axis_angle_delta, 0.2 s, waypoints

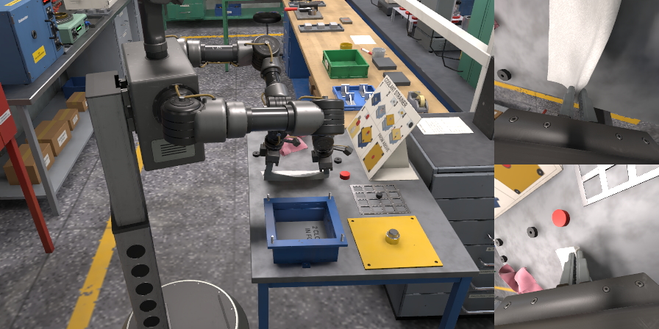R 609 -22 914, 29 29 -91, -30 -88 -38, 2. L 405 50 913, -8 20 -98, -32 -93 -17, 10. Base. Camera -50 -1238 1814, 23 81 -54, 96 -29 -3

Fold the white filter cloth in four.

right position: -1.0 -3.1 -2.6; rotation: 0.21 0.98 0.03 0.1; gripper: 0.0
left position: -0.9 -3.1 -2.6; rotation: 0.91 0.41 -0.01 2.4; gripper: 0.6
base: 0.0 0.0 0.0
